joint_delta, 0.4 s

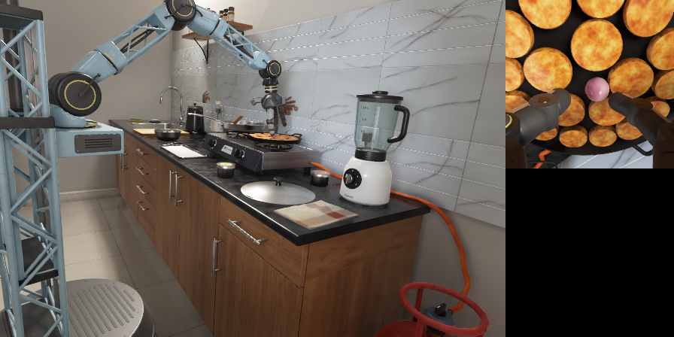R joints -2 44 -18 75 9 55 -46, 879 -151 1002, 11 -10 -99, 86 51 4, 40, tips 0 -33 176, 30 124 157, 0 31 178, -30 125 157. Torso joints 480. Base. Camera -248 -1168 1157, 68 69 -23, 72 -69 7

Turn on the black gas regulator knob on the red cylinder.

R534402552561470531321499t500500500i500500500m500500500r500500500 B500500500
